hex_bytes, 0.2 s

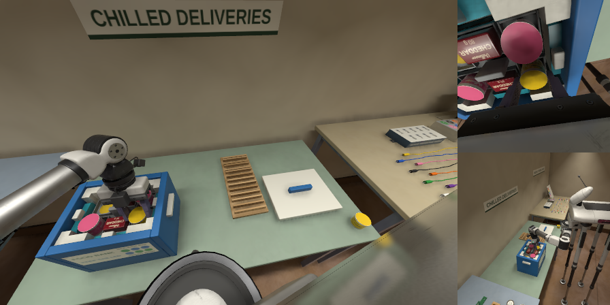R -278 460 204, 4 96 -27, 99 0 17, 51. Base. Camera 658, 0 70 72, 100 0 0

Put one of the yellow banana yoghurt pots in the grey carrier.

7FB7FB7F280080080065F800800800
